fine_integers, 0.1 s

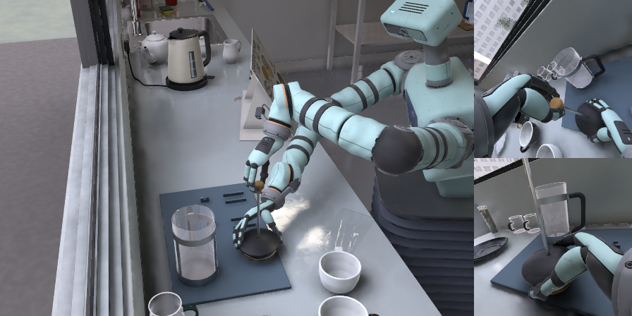R 537 345 40, -19 81 -55, 96 27 8, 81, tips 14 -13 101, 18 89 104, 4 91 105. L 538 343 214, 0 0 -100, -51 -86 0, 20, tips 13 -24 104, 20 -56 105, 5 -57 105. Base. Camera 461 1330 889, 11 -85 -52, -99 -11 -2
53670,34513,4000,-13318,-18458,-8043,8060,1405,-1284,10125,1848,8883,10407,387,9073,10482,53813,34286,21386,-30290,8241,-1,1956,1264,-2445,10432,1974,-5604,10524,495,-5717,10499,0,0,0

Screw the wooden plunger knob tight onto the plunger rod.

53605,34594,3908,-13337,-18464,-8016,7510,1106,-1085,10124,1588,8397,10543,589,8471,10582,53689,34415,21394,-27737,14731,-8,456,1364,-3645,10032,1874,-5004,10324,495,-5017,10299,5,-1,-7
